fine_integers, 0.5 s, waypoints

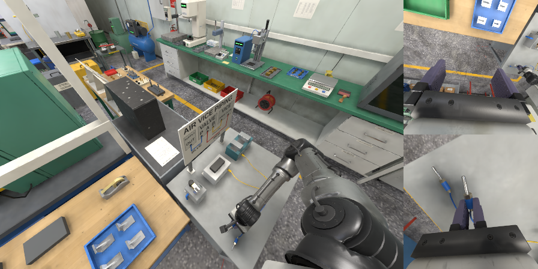R 155 -240 921, 2 15 -99, 98 -18 0, 12. L 403 331 1397, 0 0 -100, 0 -100 0, 94. Base. Camera 213 -56 1717, 44 -47 -77, -73 -69 0
15462,-23997,92090,-23285,-19503,-1746,1232,40346,33104,139717,31414,6,-1,9400,0,0,0

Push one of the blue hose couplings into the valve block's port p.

19609,-29506,93980,-28178,-12198,-2201,0,40377,33079,139700,31421,3,-2,9400,3,0,3
